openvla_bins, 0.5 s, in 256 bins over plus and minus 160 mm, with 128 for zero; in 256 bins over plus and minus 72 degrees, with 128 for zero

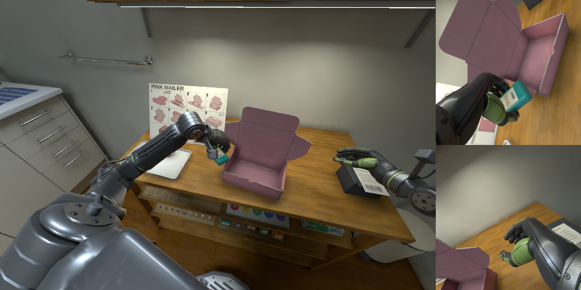R 424 38 533, -65 -11 75, 69 -49 53, 26, tips 15 26 125, 21 67 125, 4 67 125, -13 68 122, -28 70 109. L -2 34 630, -12 59 80, -85 35 -38, 47, tips 16 -14 124, 21 -76 125, 4 -76 125, -13 -75 121, -27 -73 109. Base. Head 30 43. Camera 1374, 0 -73 -68

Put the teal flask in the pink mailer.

128 128 128 128 128 128 68 128 128 128 128 128 128 128 128 128 128 128 128 128 128 128 205 138 132 128 146 144 86 128 128 128 128 128 128 128 128 128 128 128 128 128 128 128 128 128 128 128 128
